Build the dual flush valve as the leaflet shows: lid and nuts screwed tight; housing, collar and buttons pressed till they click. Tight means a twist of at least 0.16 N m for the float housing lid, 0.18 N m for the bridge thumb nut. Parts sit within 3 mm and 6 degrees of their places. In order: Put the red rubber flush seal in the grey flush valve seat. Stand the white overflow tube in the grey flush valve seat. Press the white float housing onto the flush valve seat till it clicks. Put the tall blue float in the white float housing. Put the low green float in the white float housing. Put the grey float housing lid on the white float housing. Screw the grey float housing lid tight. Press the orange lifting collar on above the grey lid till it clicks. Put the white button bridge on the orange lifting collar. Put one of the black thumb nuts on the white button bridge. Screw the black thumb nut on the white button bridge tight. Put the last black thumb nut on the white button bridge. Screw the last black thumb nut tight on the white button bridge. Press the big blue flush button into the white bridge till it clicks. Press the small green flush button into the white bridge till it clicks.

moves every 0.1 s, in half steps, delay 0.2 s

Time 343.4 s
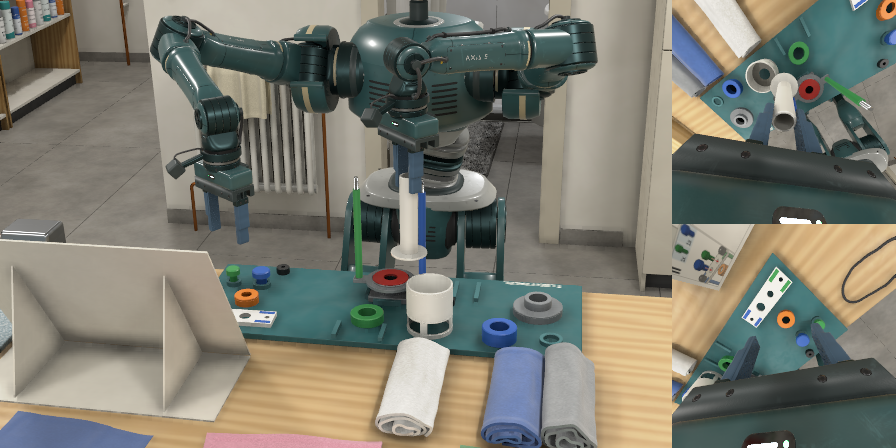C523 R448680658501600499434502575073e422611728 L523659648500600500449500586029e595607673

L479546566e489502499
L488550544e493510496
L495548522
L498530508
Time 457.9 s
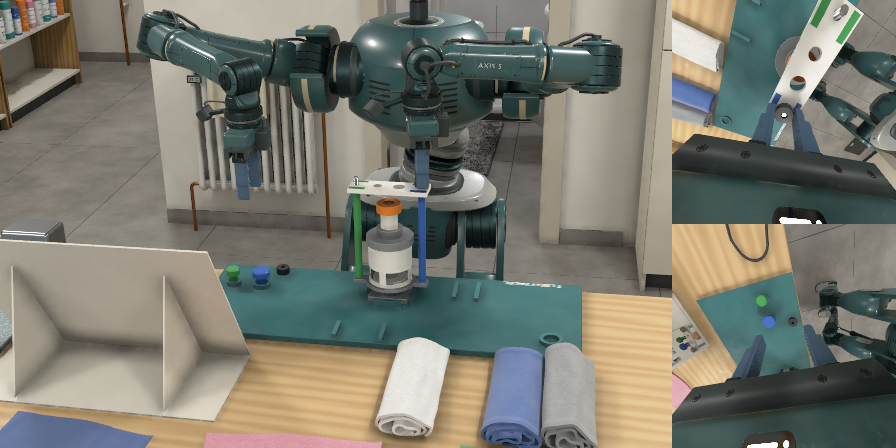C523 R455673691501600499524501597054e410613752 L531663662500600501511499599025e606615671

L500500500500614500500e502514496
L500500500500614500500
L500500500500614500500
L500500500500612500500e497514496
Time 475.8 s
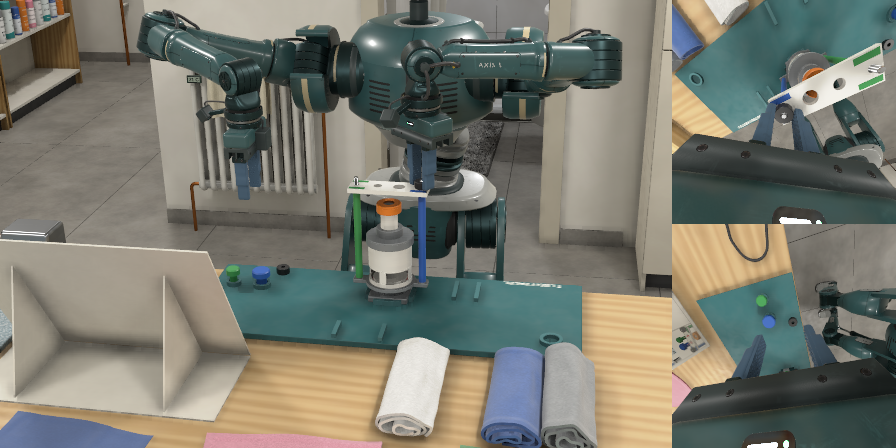C523 R455673691501600499524501597054e410613752 L531663662500600501452499588024e606613672

L500502500500606500500
L500502500500604500500e500516496
L500502500500604500500
L500502500500606500500
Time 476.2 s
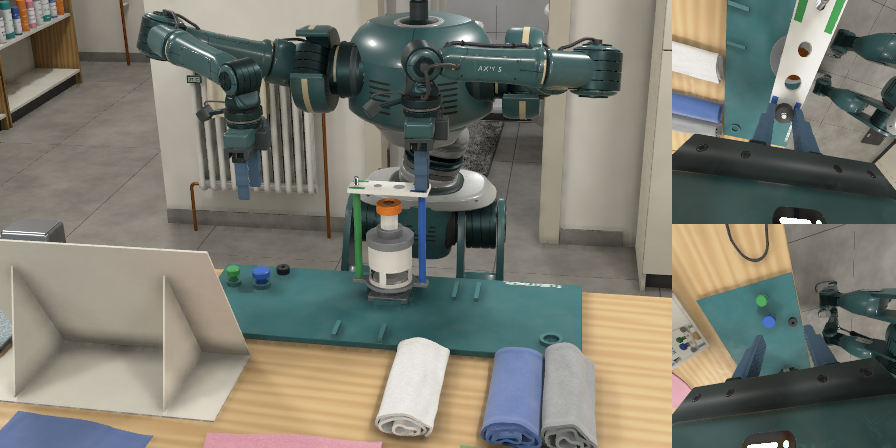C523 R455673691501600499524501597054e410613752 L531663662500600501527499596024e606617670

L500502500500606500500e499512497
L500502500500604500500
L500502500500604500500
L500502500500604500500e497512496
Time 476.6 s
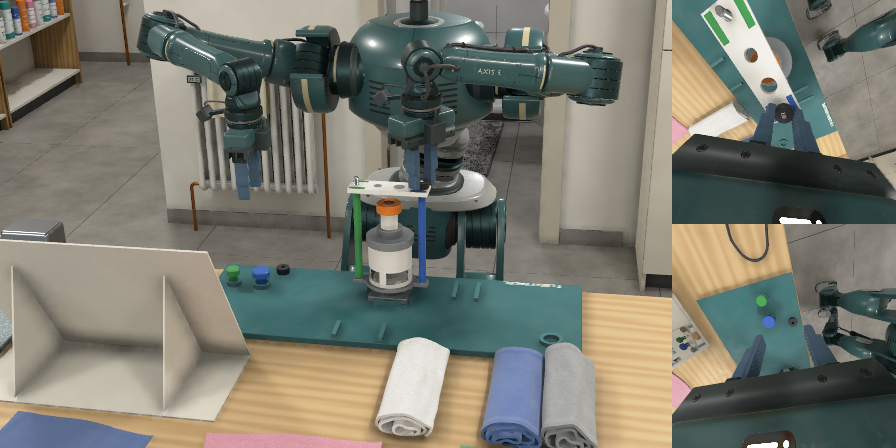C523 R455673691501600499524501597054e410613752 L531663662500600501587500550024e606620670

L500502500500604500500
L500502500500606500500
L500502500500608500500e501510498
L500502500500608500500
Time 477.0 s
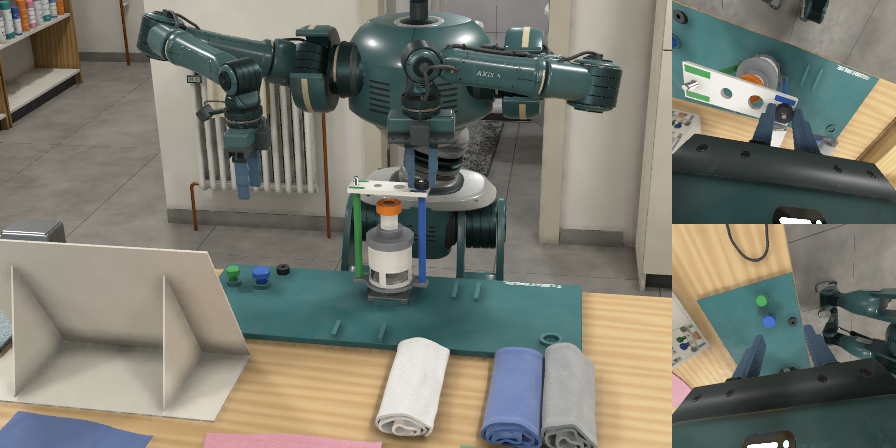C523 R455673691501600499524501597054e410613752 L531664662500600501597501476024e605622669

L500502500500600500500
L501502498500564500500
L501502498500526500500
hold
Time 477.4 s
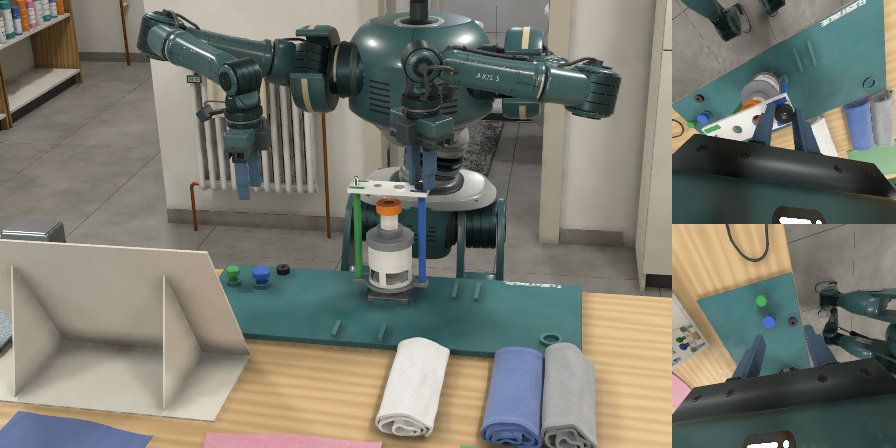C523 R455673691501600499524501597054e410613752 L531664662500600501558501418025e605625668

hold
L502502501500502500514
L502502501500502500509
hold
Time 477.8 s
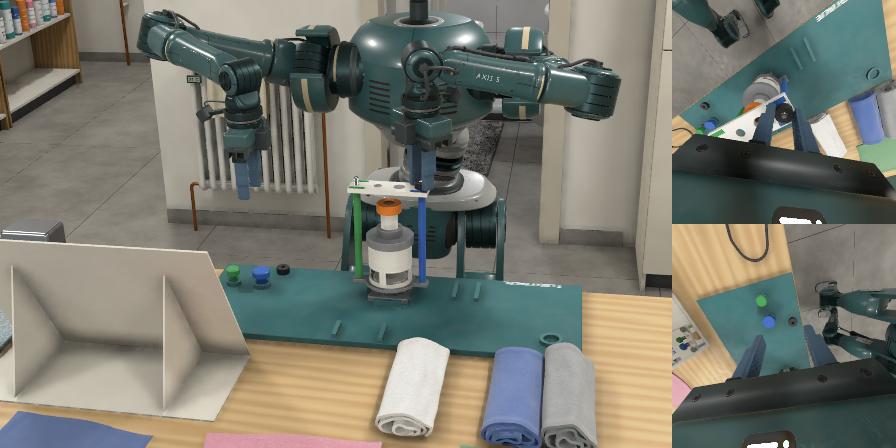C523 R455673691501600499524501597054e410613752 L531664662499600501554501416026e605626668

hold
L498498499
hold
hold
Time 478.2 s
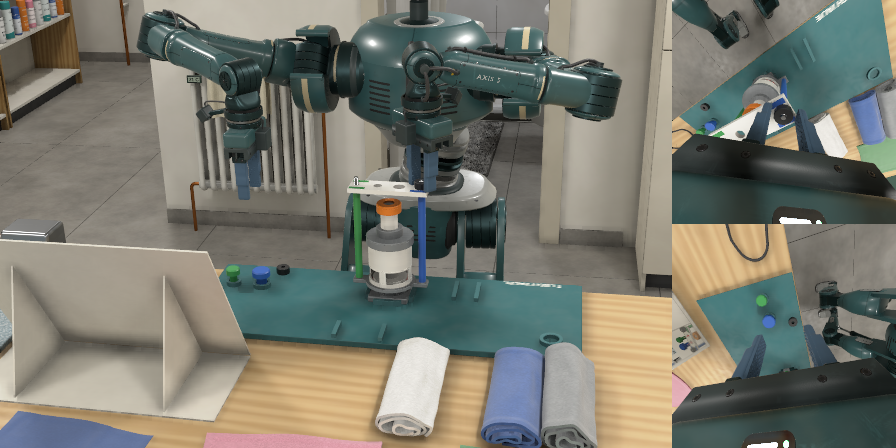C523 R455673691501600499524501597054e410613752 L531664662500600501553501415033e605626668

hold
R500516500500492500486 L500488500
R500534500499484502500 L502476501
R502544501499470502500 L509474500e506476506
R504546502500456500500 L518480500e516472508
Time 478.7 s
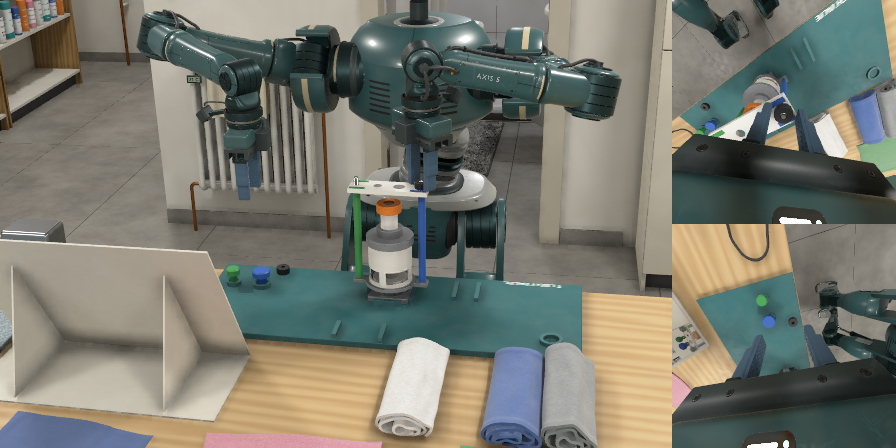C523 R456675691501600499520501598048e410614751 L531662662499600501553501415033e605624668

R510544503500446500500 L535486498500498500500e536476512
R513542505500442500500 L554490497500494500500e553488515
R519540503500440500500 L574492489500490500500e565496518
R524538501500440500500 L585492481500488500500
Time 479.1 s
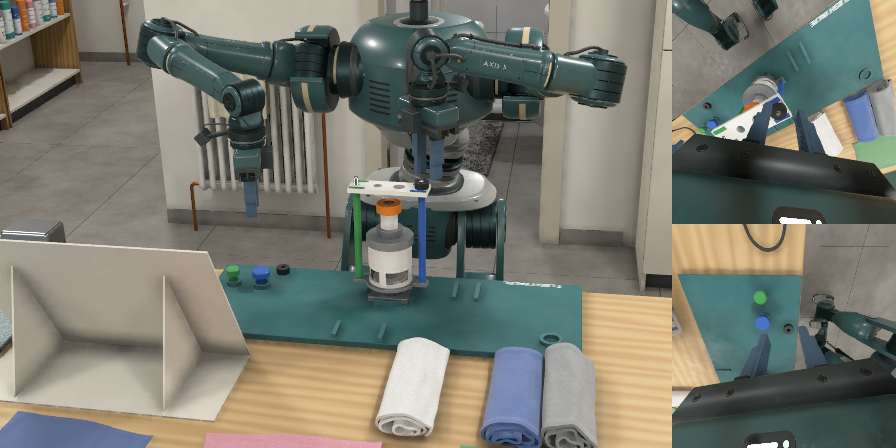C523 R457685691500600499487501599040e410618749 L537658661500600501554501416033e612620671

R525538500500442500500e510502472 L591494473500486500500
R525536495500442500500 L592498467500484500500
R525536495500440500500 L591502464500484500500
R526538498500442500500 L591504464501486498500
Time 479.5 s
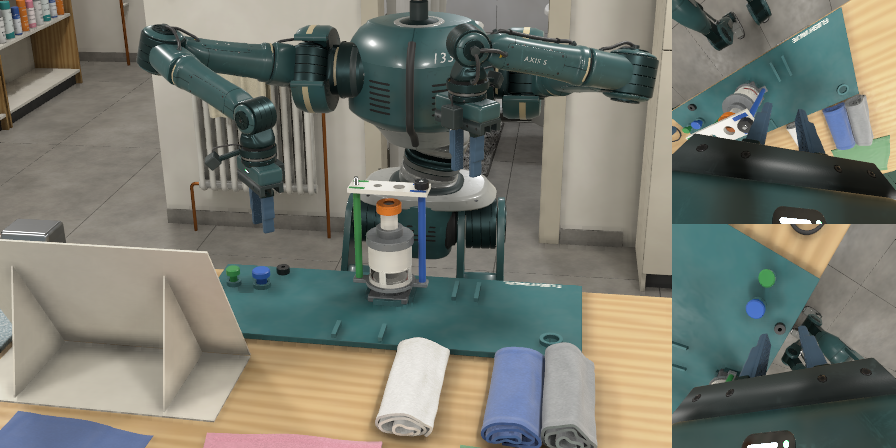C523 R461692691500600499450501587040e411618745 L552657658499600501561501421033e624621675

R524538501500446500500 L587506469501488498500
R521536502498450499500 L578508473500490500500e548508532
R514536503500460500500 L564512482500492500500
R507534504500472500500e498528490 L547512489
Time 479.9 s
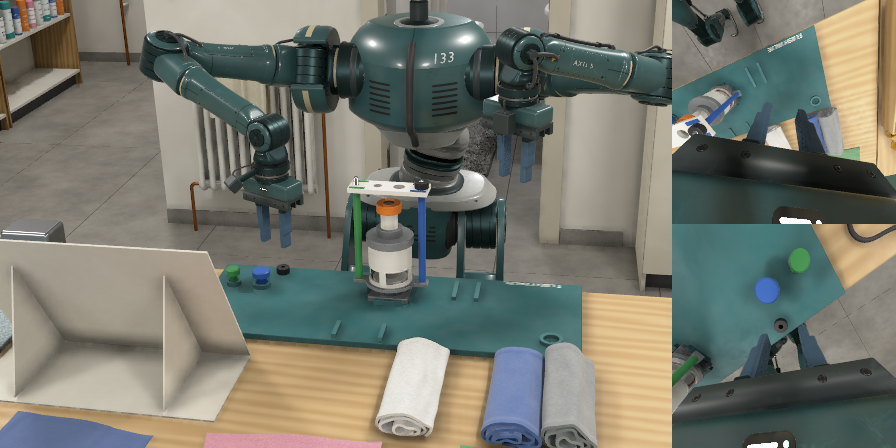C523 R466700691500600499419501558040e413621738 L572657650499600501569501427033e637625681

R502522501500486500500 L526508493
hold
hold
hold
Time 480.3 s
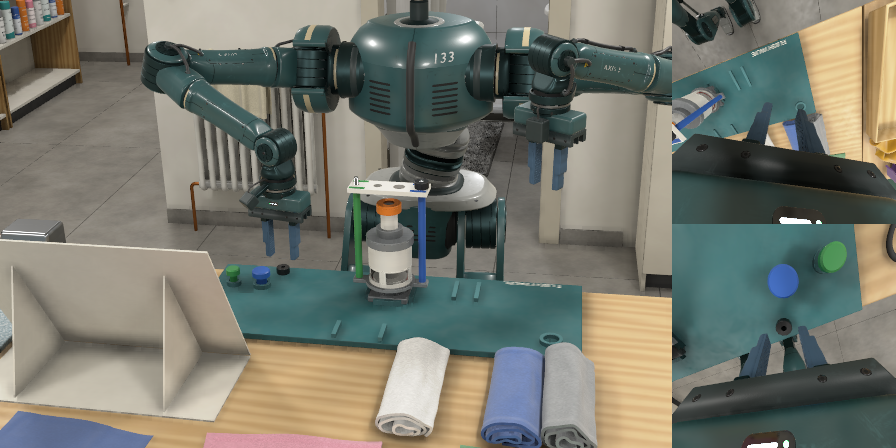C523 R469707691500600499408501539040e413625735 L582660647499600501571501430033e644626686

R498510499
R498522499501500498500
R500528500
R500526500
R500522500
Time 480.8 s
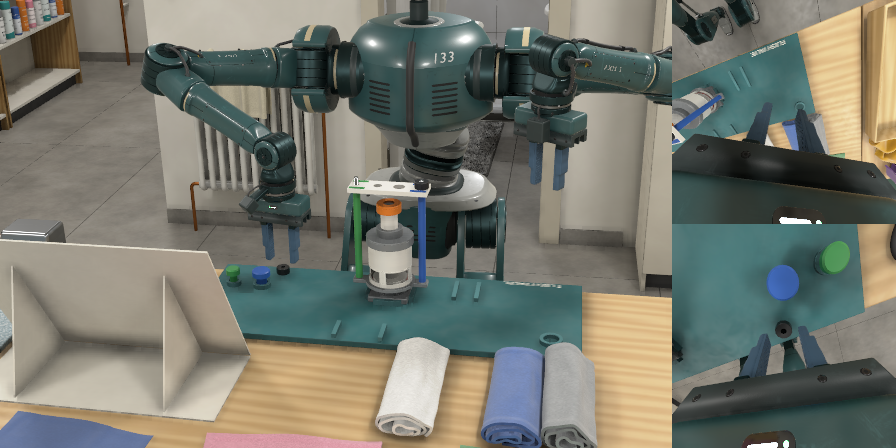C523 R468709691501600499408501539040e413626735 L582660647499600501571501430033e643626686

R500516500
R500508500
hold
R500502500
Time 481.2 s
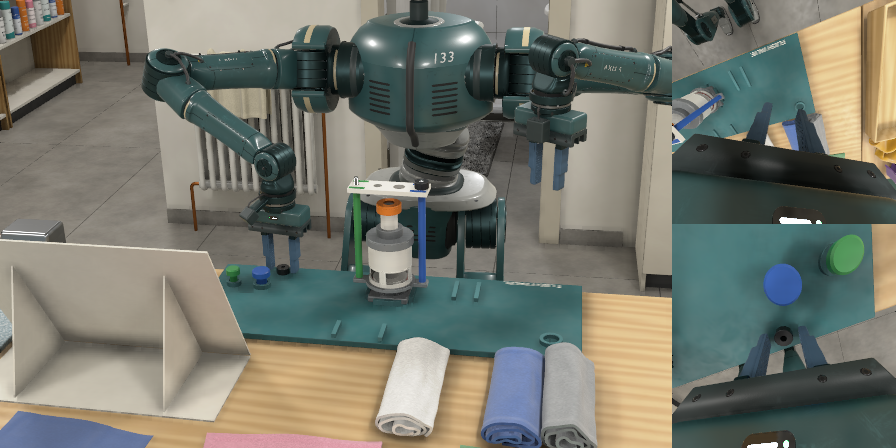C523 R468714691501600499408501539040e414628733 L582660647499600501571501430033e643626686

R500502500500500500460
R500500500
hold
hold
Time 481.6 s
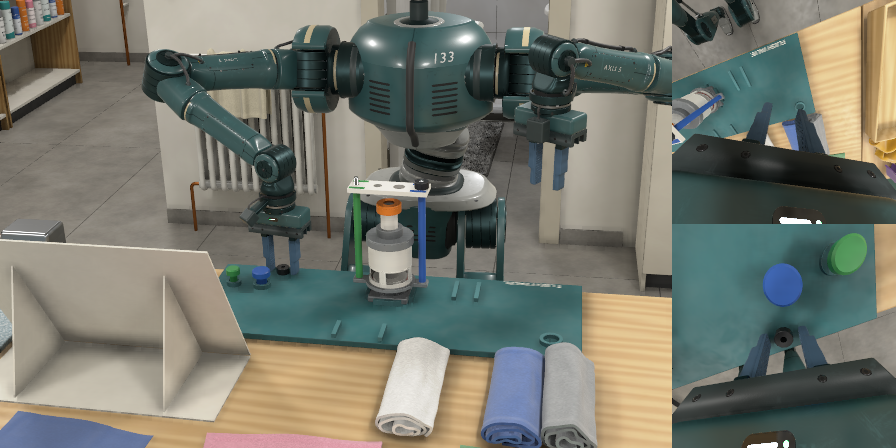C523 R468715691501600499408501539036e414629733 L582660647499600501571501430033e643626686

hold
hold
R500494500
R500482500
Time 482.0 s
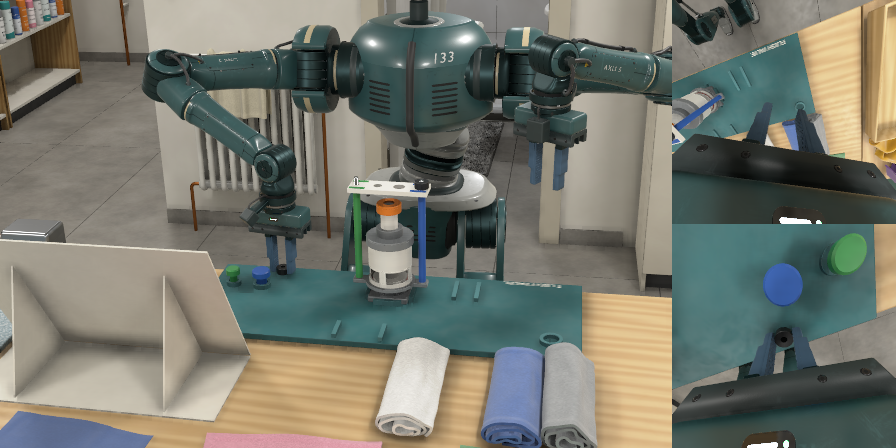C523 R468714691501600499408501539025e414629733 L582660647499600501571501430033e643626686

R500468500
R500454500
R500452500
R500460500
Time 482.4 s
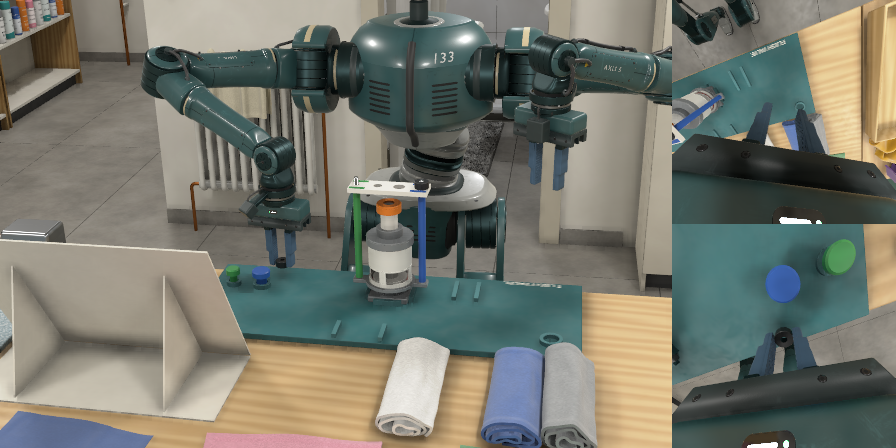C523 R468710691501600499408501539025e413627735 L582660647499600501571501430033e643626686

R500474500
R500488500
hold
hold
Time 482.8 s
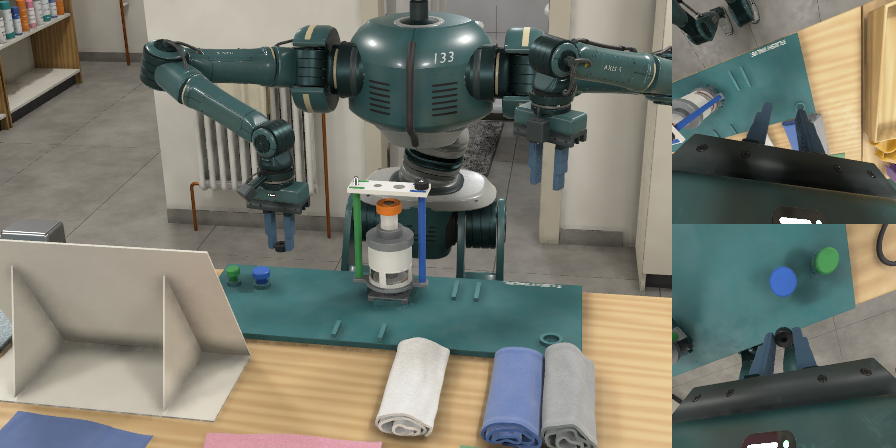C523 R468702691501600499408501539025e413624737 L582660647499600501571501430033e643626686

R500480500
R500458500499496502500e500478509
R503432495499488502500e501468512
R509418487500480500500e507466504 L500502500
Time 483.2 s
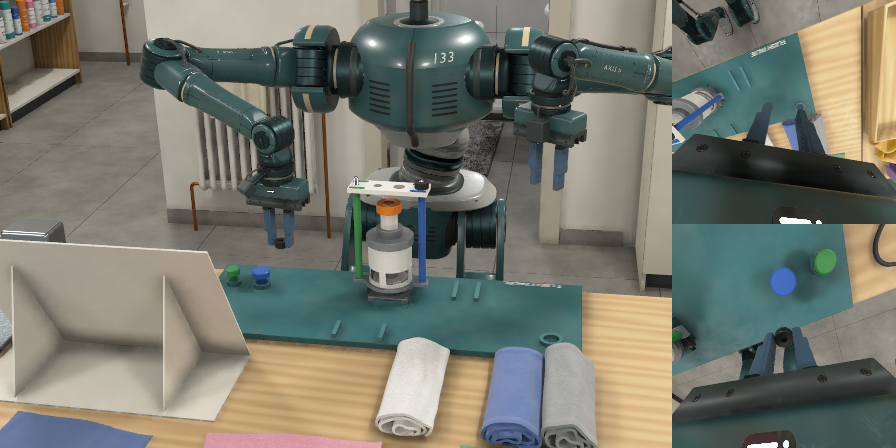C523 R468699691501600499408501539025e413624738 L582660647499600501571501430033e643626686

R518412475500470500500e514466491
R527412467500460500500e523462478
R537418463500454500500e531460467
R546426463500452500500
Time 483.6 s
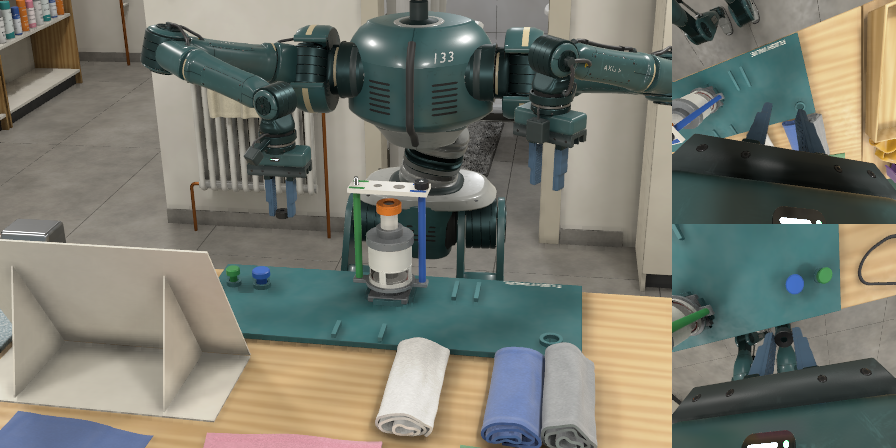C523 R471682687500600498402501521025e414617738 L582660647499600501571501430033e643626686

R554434465500452500500
R562438469500452500500
R568444470500452500500
R574450471500452500500
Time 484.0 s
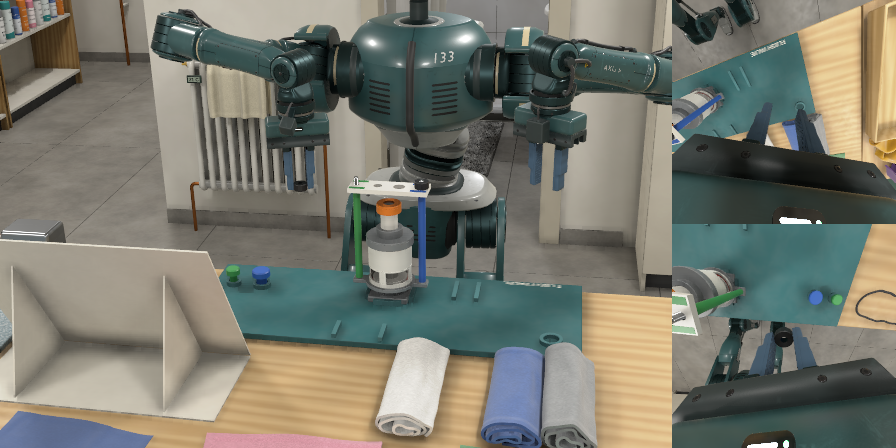C523 R483664679501600499402500481025e424608727 L582660647499600501571501430033e643626686

R575458469500458500500e563474454
R571464468500466500500
R561478466498478499500
R545492470
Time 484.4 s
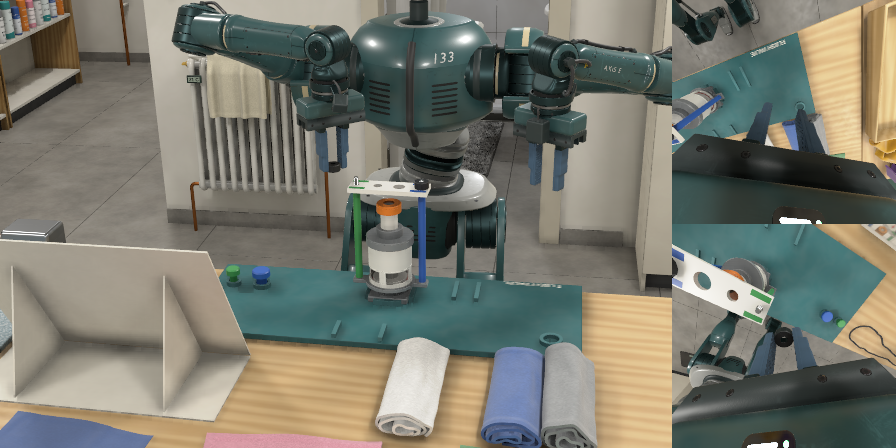C523 R499655673500600499412500452025e437602717 L582660647499600501571501430033e643626686

R524498481
hold
hold
hold
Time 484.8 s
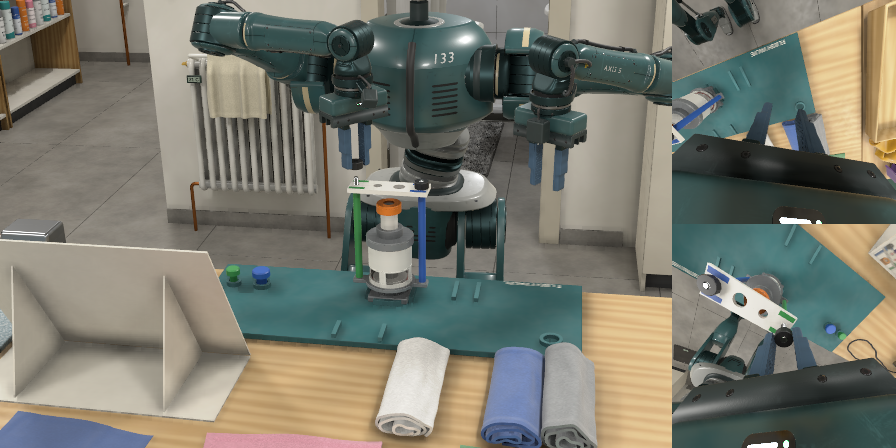C523 R505654669501600499415500448025e443602713 L582660647499600501571501430033e643626686

R500508500
R500516500
R500518500
R498514499
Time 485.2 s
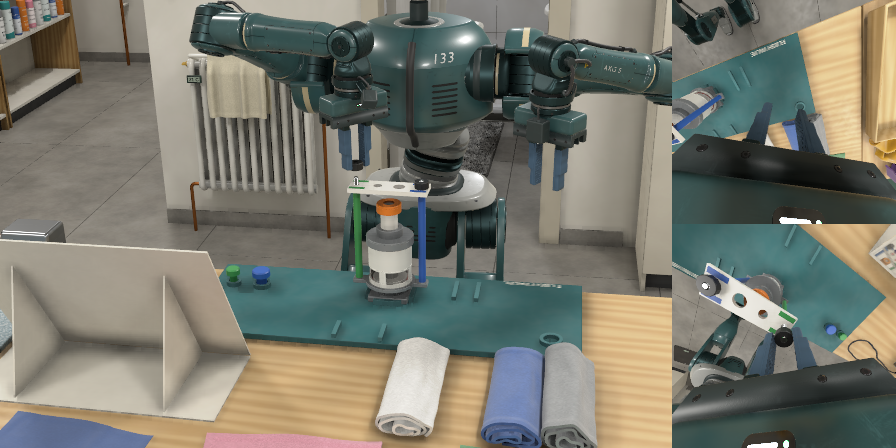C523 R505655669501600499414500448025e443603713 L582660647499600501571501430033e643626686

R500512500
R500512500
R500510500
R500510500
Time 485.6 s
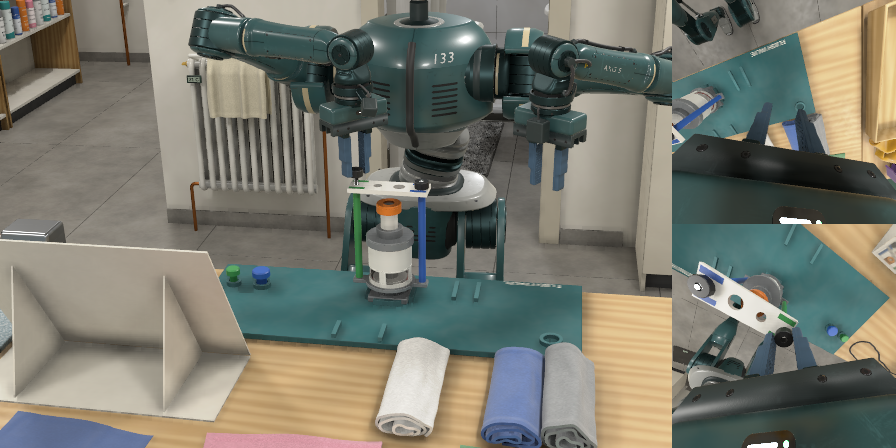C523 R505658669501600499414500448025e442604712 L582660647499600501571501430033e643626686

R500510500
R500508500
R500506500
R500502500
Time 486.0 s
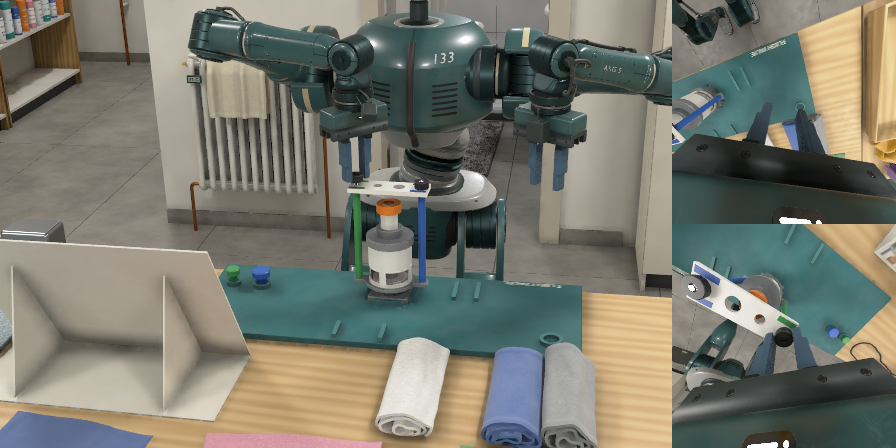C523 R505660669501600499414500448025e442605712 L582660647499600501571501430033e643626686

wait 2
R500502500500544500500e507484504
R500502500500588500500
R500502500500606500500
R500500500500606500500e511474510
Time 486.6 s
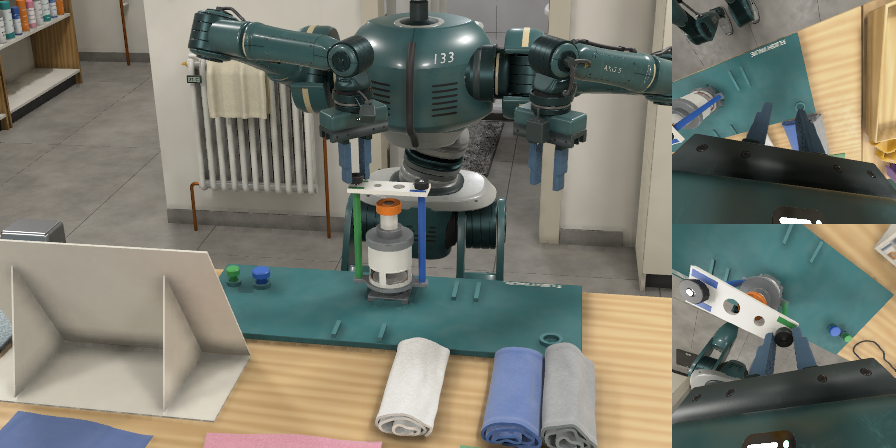C523 R505660669501600499409500459025e442604712 L582660647499600501571501430033e643626686

R500500500500608500500
R500500500500608500500
R500500500500608500500e514472512
R500500500500608500500
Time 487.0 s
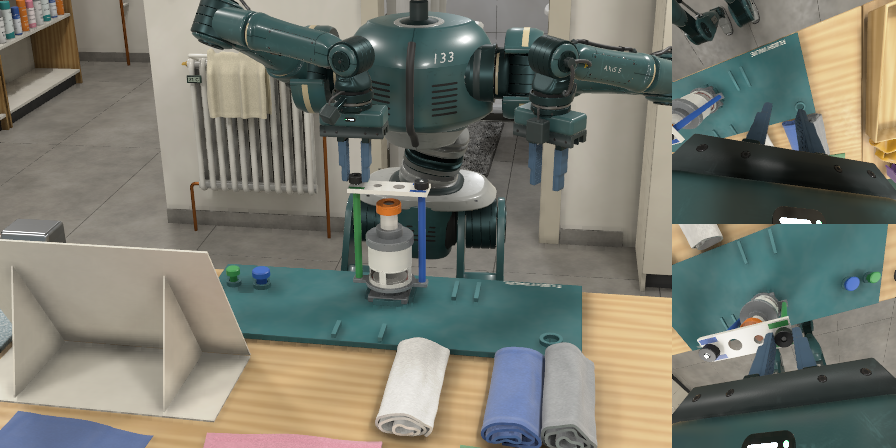C523 R505660669500600499407501536025e444599714 L582660647499600501571501430033e643626686

R500500500500608500500
R500500500498608499500e516470513
R500500500498608499500
R500498500498608499500e521468516
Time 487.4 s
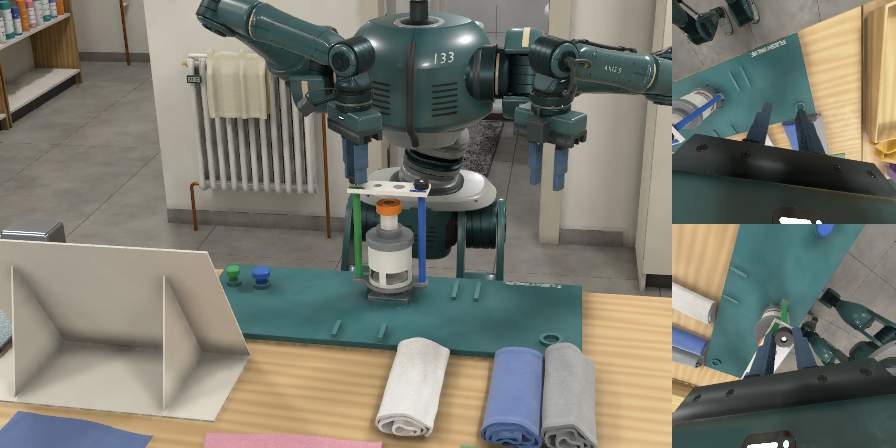C523 R505660669500600499470501595025e448592717 L582660647499600501571501430033e643626686

R498498499498608499500
R498498499498608499500e526468518
R498498499498608499500
R501498498498608499500
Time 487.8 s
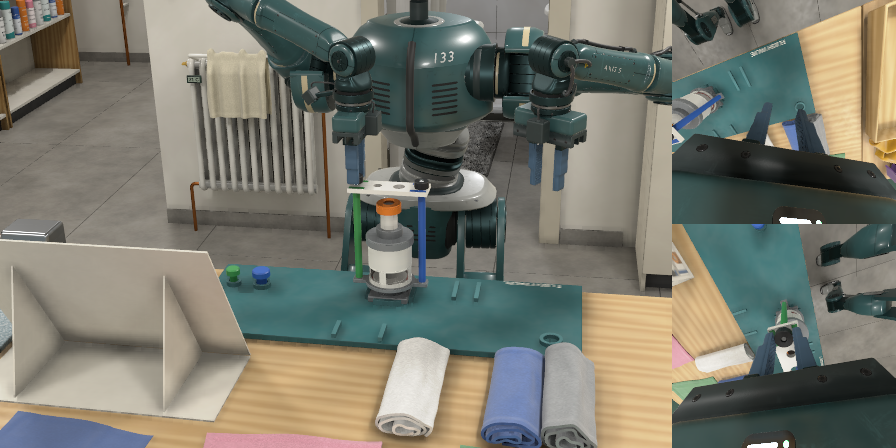C523 R505660669500600499538501592025e452587719 L582660647499600501571501430033e643626686

R500498500498608499500e512488507
R500498500498608499500e501498503
R498498499498608499500e496502500
R500498500500608500500e496502498
